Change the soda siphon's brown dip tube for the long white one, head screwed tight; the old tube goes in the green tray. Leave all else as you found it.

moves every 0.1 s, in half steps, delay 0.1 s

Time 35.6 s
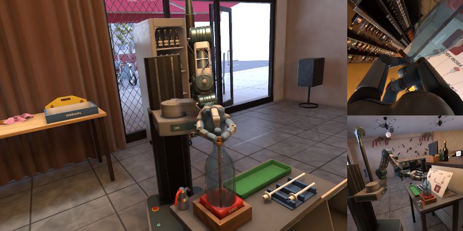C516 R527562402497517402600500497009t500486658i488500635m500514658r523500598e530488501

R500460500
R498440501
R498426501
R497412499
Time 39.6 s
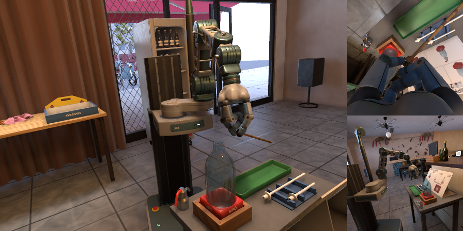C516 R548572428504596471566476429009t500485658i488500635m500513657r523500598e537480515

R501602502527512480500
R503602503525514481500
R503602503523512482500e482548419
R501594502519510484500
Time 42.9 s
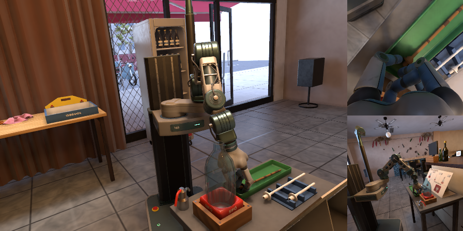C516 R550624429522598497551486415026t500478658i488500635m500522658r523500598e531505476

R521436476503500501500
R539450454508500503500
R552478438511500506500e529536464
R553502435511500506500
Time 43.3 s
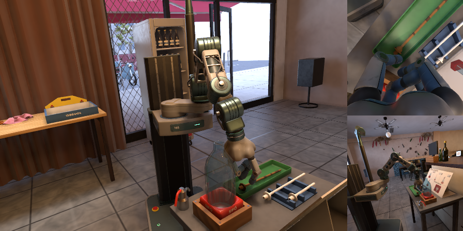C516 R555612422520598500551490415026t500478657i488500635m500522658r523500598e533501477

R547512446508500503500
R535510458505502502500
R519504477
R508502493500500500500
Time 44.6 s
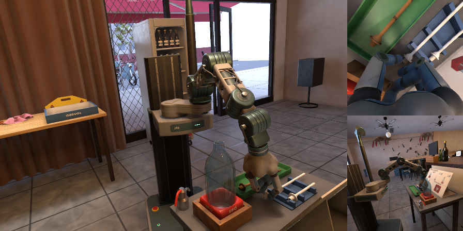C516 R565620412516599507551498414026t500478657i488500635m500522658r523500598e539515465

R503520501
hold
R501502502
hold
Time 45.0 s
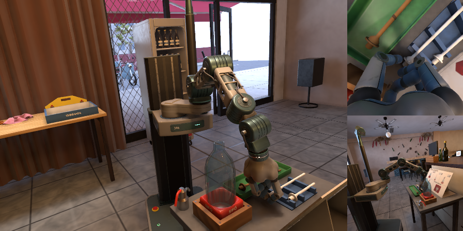C516 R566624412516598508551498414026t500478657i488500635m500522658r523500598e540518464

hold
Rt500508500m500495500
hold
Rm500495500
Rm500495500
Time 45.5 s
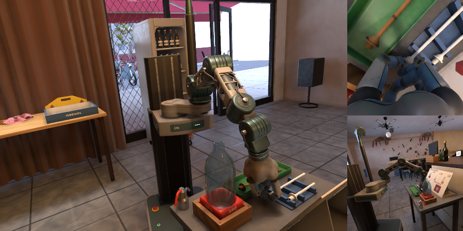C516 R566624412516598507551498414015t500485658i488500635m500518658r523500598e540518464

Rt500502500m500496500
Rt500503499
Rt500504499m500498500
Rt500505498m500497499
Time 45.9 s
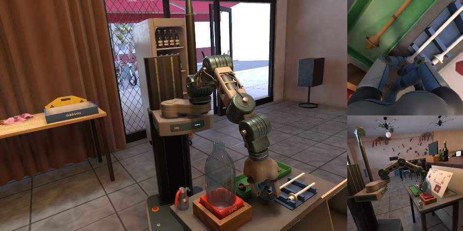C516 R566624412516598507551498414011t500486658i488500635m500515658r523500598e540518464

Rm500495498
Rm500494497
Rt500504497m500493497
Rm500493496
Rm500492496
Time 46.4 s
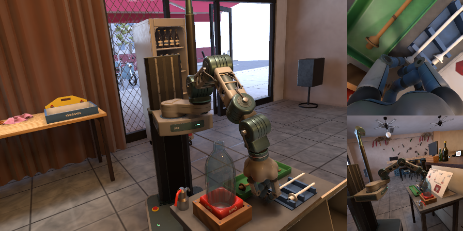C516 R566624412516598508551498414009t500486658i488500635m500514658r523500598e540518464

R500492500
R500482500
R500472500
R500464500
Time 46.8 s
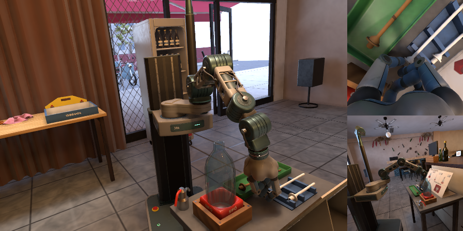C516 R566623412516598507551498414009t500486657i488500635m500514657r523500598e540517464

R500454500
R498454501
R500470500
hold
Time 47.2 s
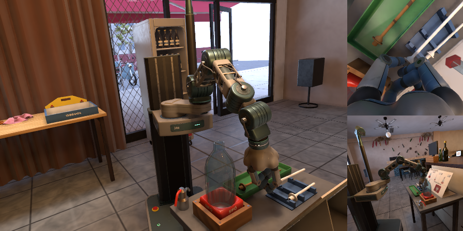C516 R566614412516598507551498414009t500486657i488500635m500514657r523500598e539512466

hold
hold
R498472501499498503500
R497444499493496505500
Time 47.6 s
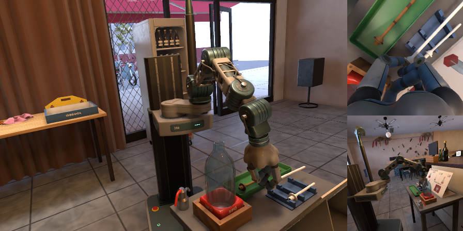C516 R566612412516598507551498414009t500486657i488500635m500514657r523500598e539511467

R496420500486492508500
R494408500479490513500e520446565
R494400500476486516500e524448574
R494396502475484517500
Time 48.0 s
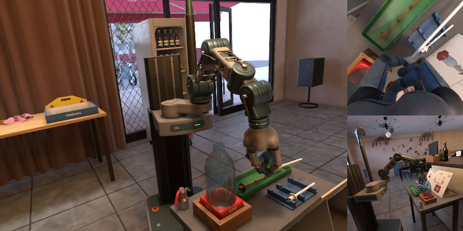C516 R565597412510599498556493417009t500486657i488500635m500514657r523500598e541502476

R492396501473486518500
R489396500473486518500
R492394501473484520500
R494394500472484520500
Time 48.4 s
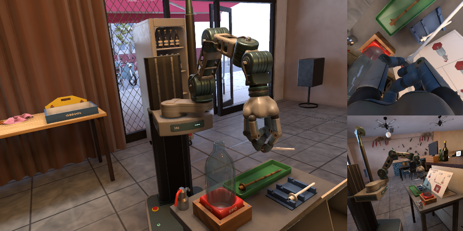C516 R563575412500598479566484426009t500486657i488500635m500514657r523500598e544491492

R491396499472486520500
R491398499471486518500
R488402498473486518500
R484406498473484520500
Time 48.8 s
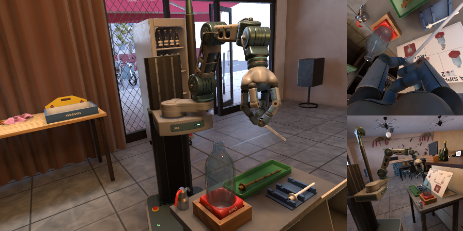C516 R561555411492592461575480437009t500486657i488500635m500514657r523500598e545484505

R481412497472484520500
R477418496471486518500
R472424496471486518500e493490551
R469430493471486518500
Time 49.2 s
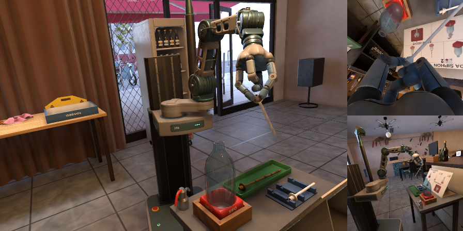C516 R558535410487581442584478451009t500486657i488500635m500514657r523500598e544480516

R467438492471486518500
R462442492471484518500
R459446491472484516500
R460448493472486516500
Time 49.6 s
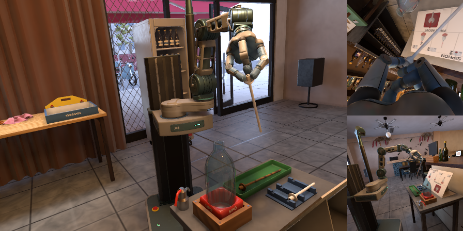C516 R549519408485562423593481467009t500486657i488500635m500514657r523500598e540478525

R458450491470486517500
R458450491471484518500
R458448491473484518500
R459452491472484516500
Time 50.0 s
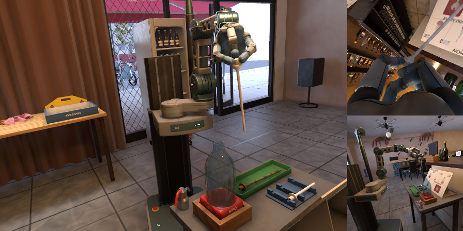C516 R541507406488543410597488481009t500486657i488500635m500514657r523500598e535476534

R456464488474486515500
R454480488477488514500
R457500490482490509500
R461516490486492508500
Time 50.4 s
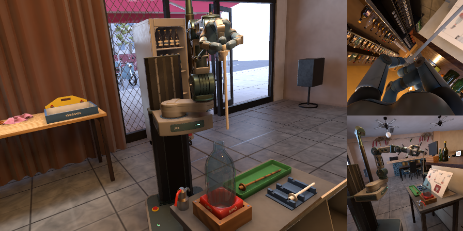C516 R532499403494524403600497493009t500486657i488500635m500514657r523500598e533476538

R476514495
hold
hold
R500500500
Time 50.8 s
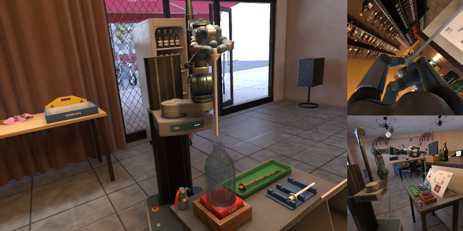C516 R526501402497518402600500497009t500486657i488500635m500514657r523500598e532476537

R499502498
R500508500499500498500
R500512500
R499516498
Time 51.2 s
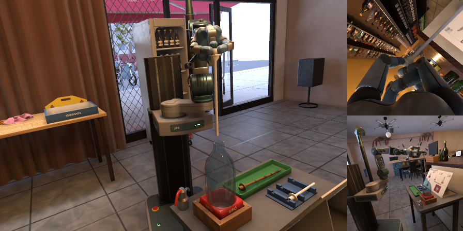C516 R527501402497518402600500497009t500486657i488500635m500514657r523500598e532476537

R499518498501500497500
R500528500
R498536501500500500500
R500550500
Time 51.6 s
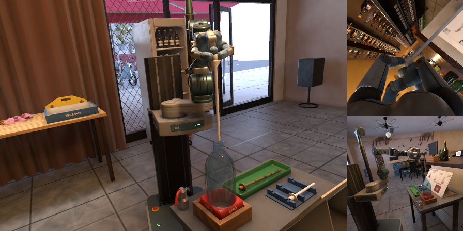C516 R526506401497518402600498497009t500486657i488500635m500514657r523500598e532476535

R500562500
R500578500
R500590500
R500600500
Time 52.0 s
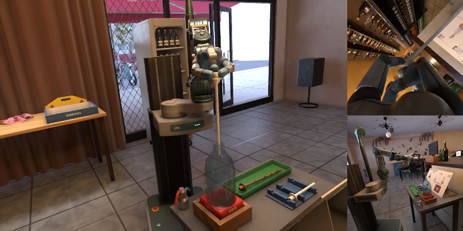C516 R526519402497518402600499497009t500486657i488500635m500514657r523500598e532476531

R500602500
R500602500
R500600500e497524419
R500592500
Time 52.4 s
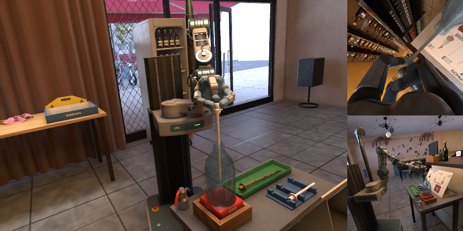C516 R527540401497518402600499497009t500486657i488500635m500514657r523500598e531478516

R501578502
R498562501
R500548500
R500534500
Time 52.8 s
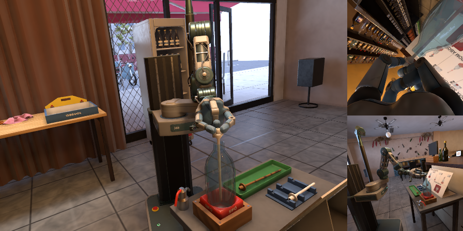C516 R526558401497518402600498496009t500486657i488500635m500514657r523500598e530483502

R500522500
hold
R500504500
hold
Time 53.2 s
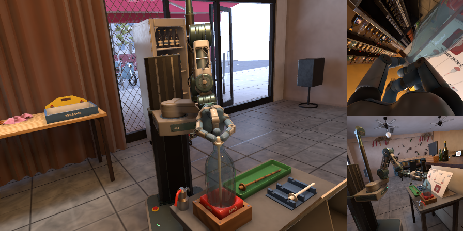C516 R526563402497518402600498497009t500486657i488500635m500514657r523500598e529486496

hold
Rt500492499m500505500
hold
Rt500493498m500505500
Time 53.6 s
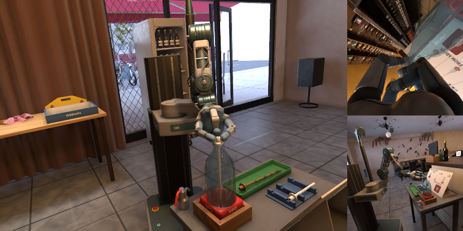C516 R526563402497518402600498497014t500483656i488500635m500515657r523500598e529486496

Rt500492500m500505499
Rt500495501m500505499
Rt500497502m500506500
Rm500506501
